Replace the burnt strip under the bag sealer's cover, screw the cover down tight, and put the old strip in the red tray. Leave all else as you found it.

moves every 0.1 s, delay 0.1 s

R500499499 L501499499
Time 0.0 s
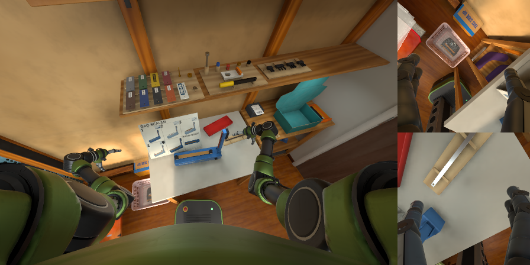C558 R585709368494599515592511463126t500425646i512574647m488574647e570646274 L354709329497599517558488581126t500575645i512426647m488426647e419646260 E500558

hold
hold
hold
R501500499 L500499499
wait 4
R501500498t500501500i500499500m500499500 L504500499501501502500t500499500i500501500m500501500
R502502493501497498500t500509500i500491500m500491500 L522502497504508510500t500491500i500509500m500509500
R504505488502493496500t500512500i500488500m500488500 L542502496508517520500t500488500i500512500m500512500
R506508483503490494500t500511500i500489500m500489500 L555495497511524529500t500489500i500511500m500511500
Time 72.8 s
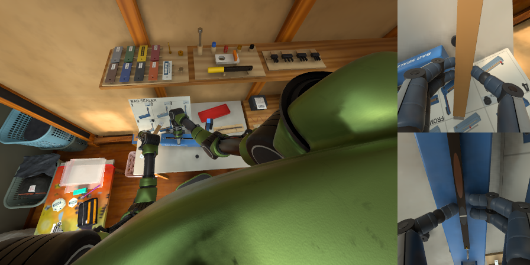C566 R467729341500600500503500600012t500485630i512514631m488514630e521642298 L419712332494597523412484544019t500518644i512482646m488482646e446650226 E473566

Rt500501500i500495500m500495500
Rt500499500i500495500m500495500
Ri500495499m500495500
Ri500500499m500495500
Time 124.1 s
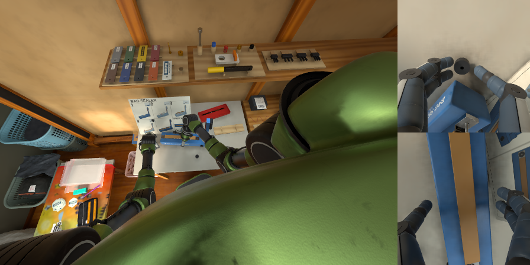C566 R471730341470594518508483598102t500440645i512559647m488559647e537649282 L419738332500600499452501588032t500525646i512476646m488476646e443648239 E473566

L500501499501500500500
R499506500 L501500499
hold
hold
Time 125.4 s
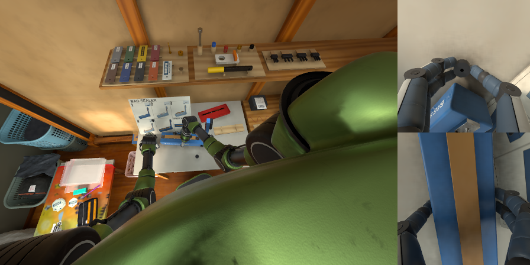C566 R470734342470594518508483598085t500449645i512550646m488550647e535648284 L420738333500600500452500588020t500518646i512481647m488482647e443648239 E473566

Rt500499500i500499500m500495500 Lt500488494i500508496m500509496
Rt500505500i500498500m500498500 Lt500487494i500510496m500510496
Rt500512500i500494500m500495500 Lt500487495i500511496m500511496
Rt500517500i500490500m500491500 L500499499t500492498i500508498m500508498
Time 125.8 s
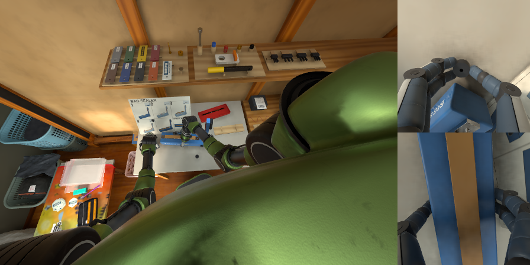C566 R470734342470594518508483598084t500448645i512549646m488548646e535648284 L420739332500600500452500588018t500516645i512481646m488482647e443648239 E473566

R500499499i500489500m500490500
Rt500517500i500488500m500489500
L500498499t500491497
L500490499
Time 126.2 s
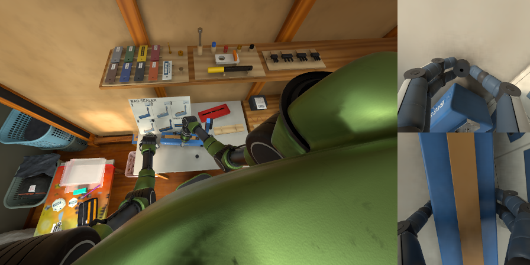C566 R470734342470594518508483598081t500450645i512549646m488548646e535648284 L419738332500600500452500588018t500517645i512481647m488482647e443648239 E473566

Rm500488500 L500478499
L500462500
L502451500
L508446505500499500500
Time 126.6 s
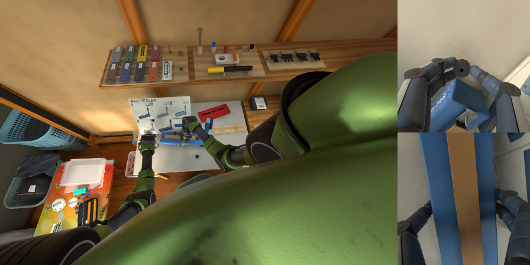C566 R470734342470594518508483598081t500450645i512548646m488548646e535648284 L419730332500600500452500588018t500517645i512481647m488482647e444649235 E473566

L516450511500498500500t500490496i500509497m500508497
L529465522500495500500t500489496i500510497m500509497
L539482531500493500500t500487495i500511496m500510496
L537499529499494500500t500492497i500508497m500507497
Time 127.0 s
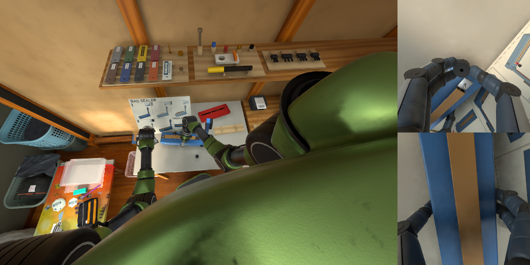C566 R470734342470594518508483598081t500450645i512549646m488548647e535648284 L425716337500600501449499586018t500517645i512481647m488483647e445648238 E473566

L529508522499495500500
L516509512
hold
hold
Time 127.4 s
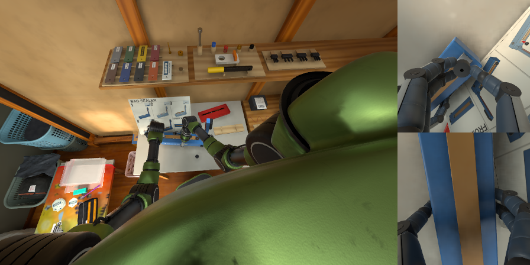C566 R470734342470594518508483598081t500450645i512548646m488547647e535648283 L434718344500600499445500583018t500517645i512482646m488483646e446646245 E473566

hold
hold
L500500499500500499500
L500500500498500498500
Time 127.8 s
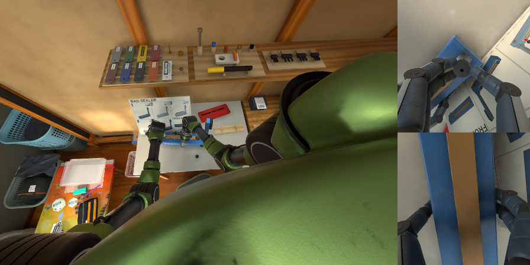C566 R470734342470594518508483598081t500450645i512548646m488548647e535648284 L435718345500600500444500583018t500517645i512482646m488483646e446646245 E473566

L500501500497500498500
L500502500
L500504500499502499500
L500506499500505500500
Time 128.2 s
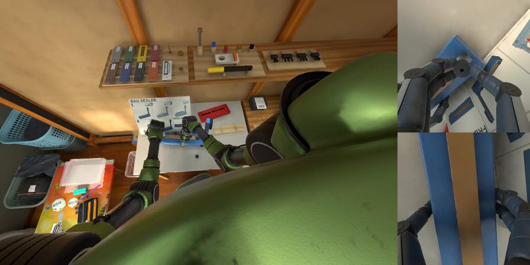C566 R470734342470594518508483598081t500450645i512548646m488547647e535648284 L434719345502600497445504584018t500517645i512482646m488483646e446646247 E473566

L500506499500510500500
L501506499500514500500
L500505499501514500500
hold
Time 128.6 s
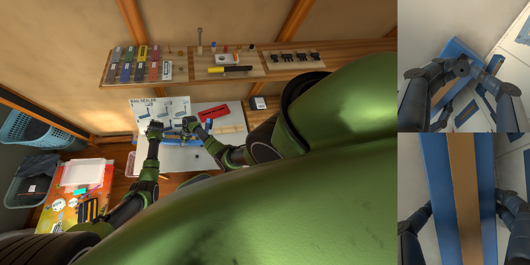C566 R470734342470594518508483598081t500450645i512548646m488548647e535648284 L435721345501600497456504590018t500517645i512482646m488483646e446646246 E473566

L500501499
Lt500491497
Lm500507498
hold
Lt500494498i500506498m500505498
Lt500498499i500502499m500502499
Lt500501500i500499500m500499500
Lt500502500i500498500m500498500
Lt500503500i500497500m500497500
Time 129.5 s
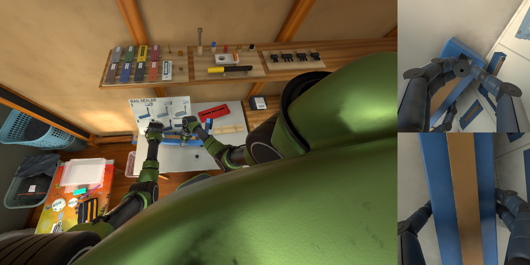C566 R470734342470594518508483598081t500450645i512548646m488548647e535648284 L435721345501600497460503591022t500519645i512480646m488481647e445646246 E473566

Lt500504500i500496500m500496500
Li500498500
Lt500503500
L502499498500500499500t500502500
L512498494505500492500
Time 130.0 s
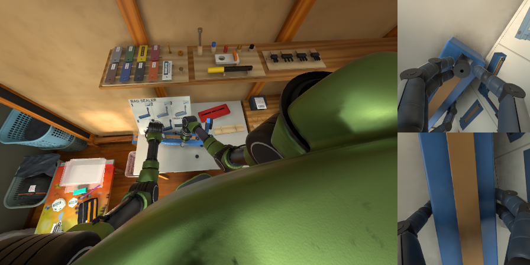C566 R470734342470594518508483598081t500450645i512548646m488548647e535648284 L435721345502600497460503591029t500523645i512477646m488477647e445646246 E473566

L522496489509500485500t500501500
L523496482509500486500
L517496477
L504499473
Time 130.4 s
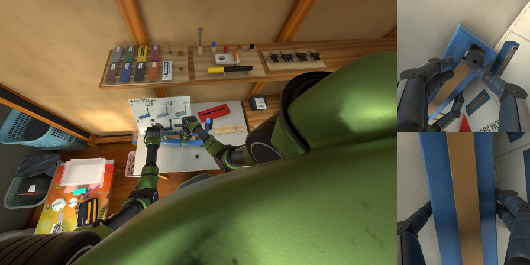C566 R470734342470594518508483598081t500450645i512548646m488548647e535648284 L441720341515599506460501592033t500527646i512477646m488477647e446648236 E473566

L490500473
L476501480t500497499
L467502489t500499500
L470502505t500502501
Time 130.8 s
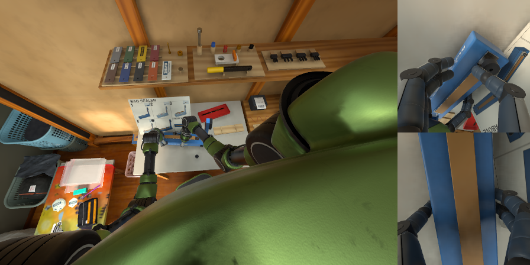C566 R469734342470594518508483598081t500450645i512548647m488548647e535648284 L436720334516599506460501592026t500521644i512477646m488477647e445649230 E473566

L479502516t500504501
L496500523
L512499522
L525498516
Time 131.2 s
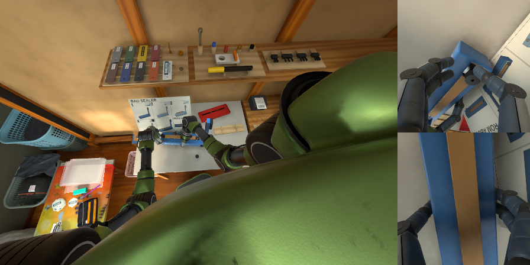C566 R470734342470594518508483598081t500450645i512548647m488548647e536648284 L433721340516599506460501592031t500525645i512477646m488477647e444648237 E473566

L532498508
L529498494
L520499482t500495499
L504499474
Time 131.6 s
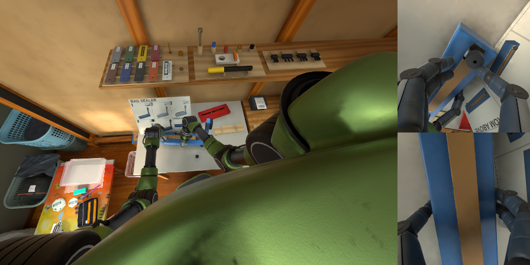C566 R470734342470594518508483598081t500450645i512548647m488548647e535648283 L441720340516599506460501592033t500527646i512477646m488477647e446648236 E473566

L490500473t500495500
L476501479
L467502489
L470502505
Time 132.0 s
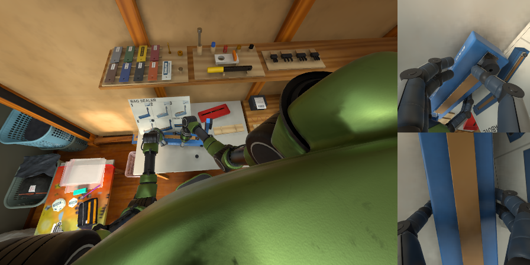C566 R469734342470594518508483598081t500450645i512548647m488548647e535648284 L436721334516599506460501592026t500520645i512477646m488477647e445649230 E473566

L480501516t500503500
L497500522t500503500
L513499522
L525498516
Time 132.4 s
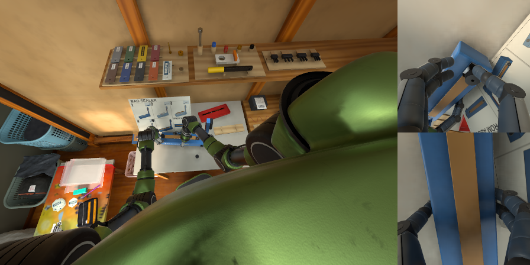C566 R470734342470594518508483598081t500450645i512548647m488548647e536648284 L433721340516599506460501592030t500524645i512477646m488477647e444648237 E473566

L532498508
L529498494
L521499482t500496499
L505499474t500495499
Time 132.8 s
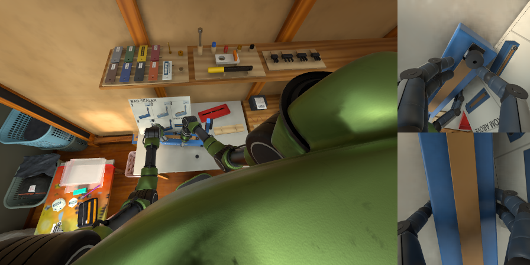C566 R470734342470594518508483598081t500450645i512548647m488548647e535648283 L441720340516599506460501592033t500527646i512477646m488477647e446648236 E473566

L490500473
L476501479t500495499
L467502489
L470502505t500502501
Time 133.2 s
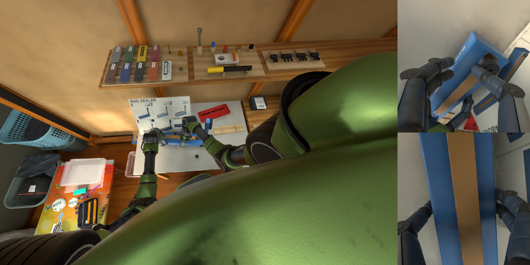C566 R469734342470594518508483598081t500450645i512548647m488548647e535648284 L436721334516599506460501592026t500520644i512477646m488477647e445649230 E473566

L480501516t500503501
L497500522t500503501
L513499522
L525498516t500502500
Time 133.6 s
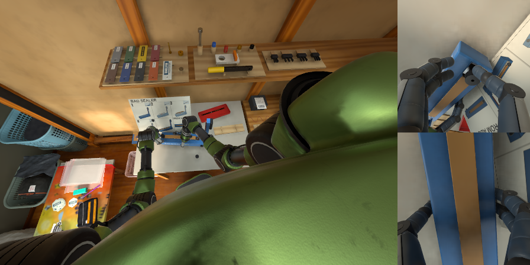C566 R470734342470594518508483598081t500450645i512548647m488548647e536648284 L433721340516599506460501592030t500524646i512477646m488477647e444648237 E473566

L532498508
L529498494
L521499482t500496499
L505499474t500495499
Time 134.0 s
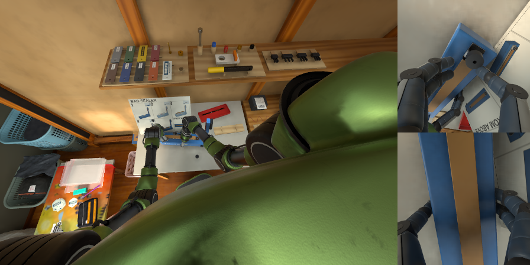C566 R470734342470594518508483598081t500450645i512548647m488548647e535648283 L441721340516599506460501592033t500527646i512477646m488477647e446648236 E473566

L490500473
L476501479t500495499
L467502489
L470501505
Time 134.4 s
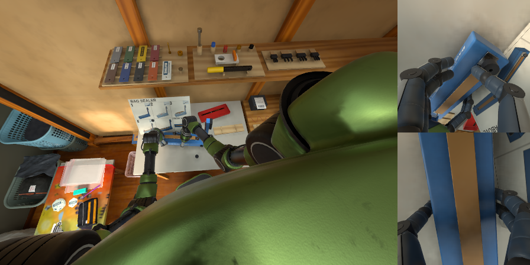C566 R469734342470594518508483598081t500450645i512548647m488548647e535648284 L436721334516599506460501592026t500520644i512477646m488477647e445649231 E473566

L480501516t500503501
L497500522t500503501
L512499523
L525498517
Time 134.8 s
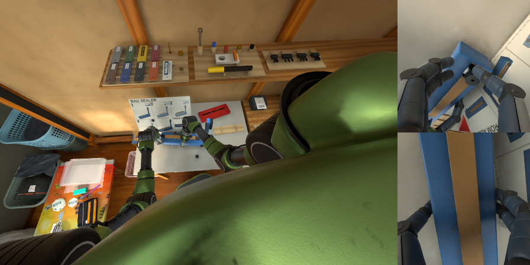C566 R470734342470594518508483598081t500450645i512548647m488548647e536648284 L433721340516599506460501592030t500524645i512477646m488477647e444648237 E473566

L534498509t500501500
L531499494
L522499482t500496499
L504499473
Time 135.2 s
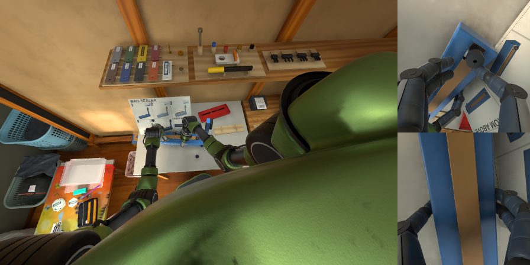C566 R470734342470594518508483598081t500450645i512548647m488548647e535648283 L442721340516599506460501592032t500526646i512477646m488477647e446648236 E473566

L489500472
L474501479
L466502490
L469501506t500503501
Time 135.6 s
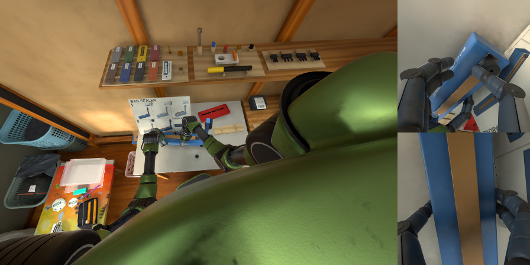C566 R469734342470594518508483598081t500450645i512548647m488548647e535648284 L436721334516599506460501592027t500521645i512477646m488477647e445649230 E473566

L479500517
L497500523
L514499523
L527498518
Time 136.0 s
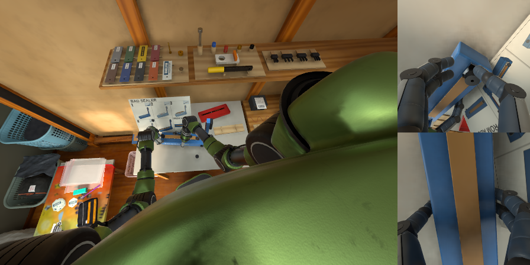C566 R470734342470594518508483598081t500450645i512548647m488548647e536648284 L433721340516599506460501592031t500525646i512477646m488477647e444648237 E473566

L533498509
L531499494
L521499482t500496499
L504499473
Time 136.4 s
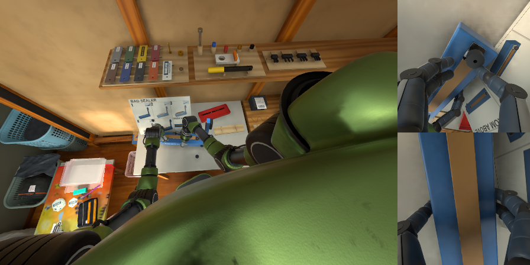C566 R470734342470594518508483598081t500450645i512548647m488548647e535648283 L442721340516599506460501592032t500526646i512477646m488477647e446648236 E473566

L488500472
L474501479
L466502490
L469501506
